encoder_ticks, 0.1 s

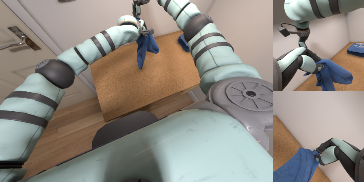R joints 76 46 -43 56 87 -85 38, 684 -284 1069, -6 -1 -100, 99 12 -6, 0, tips 14 35 102, 19 47 105, 8 47 105. L joints 84 0 -61 64 45 -53 92, 531 -276 1070, 10 -56 -82, -90 30 -31, 1, tips 15 -34 103, 17 -49 106, 3 -47 105. Torso joints 290. Base. Camera 94 -27 1396, 38 -18 -91, -38 -92 3
2908,2572,1564,2682,3037,1086,2475,0,14,35,102,19,47,105,8,47,105,3009,2054,1353,2778,2562,1445,3090,1,15,-34,103,17,-49,106,3,-47,105,290,0,0,2048

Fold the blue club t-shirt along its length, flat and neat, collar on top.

2908,2572,1564,2682,3037,1086,2475,0,18,66,83,16,24,92,5,35,98,3007,2056,1353,2783,2561,1442,3094,0,15,-50,97,17,-33,100,4,-40,102,290,0,0,2048
